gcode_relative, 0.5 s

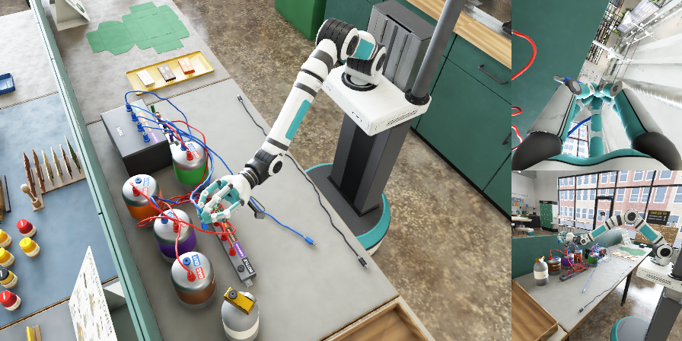R 858 346 396, 94 34 0, 16 -44 88, 7, tips 0 -11 146, 5 -2 142, 8 8 145, -8 9 145, -13 -3 145. Base. Camera 1008 910 1285, -30 -56 -78, -88 47 0

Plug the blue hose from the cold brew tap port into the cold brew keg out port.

G91 G1 X15.4 Y-28.2 Z-50.0 A0.0 B0.0 C0.0 S0.0
M100 (thumb) 0.0 -10.0 7.0
M100 (index) 13.2 -4.1 11.3
M100 (middle) 8.3 11.4 11.4
M100 (ring) -8.7 12.2 12.3
M100 (little) -12.4 -3.6 10.5
